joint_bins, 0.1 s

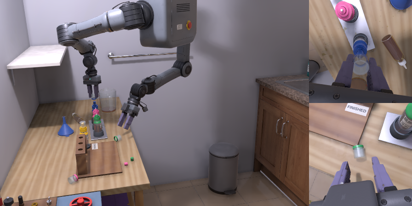R joints 3 10 -76 94 -6 -50 9, 182 183 74, 15 54 -83, 96 -27 0, 46. L joints 77 21 -104 86 -70 -11 80, 467 98 181, 0 -1 -100, 96 26 -1, 29. Torso joints 656. Base. Camera -843 1400 717, 53 -79 -31, -84 -55 -3

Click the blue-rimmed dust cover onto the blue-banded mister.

128 128 128 128 128 128 128 125 128 128 128 128 128 128 128 0 128 128 128 128
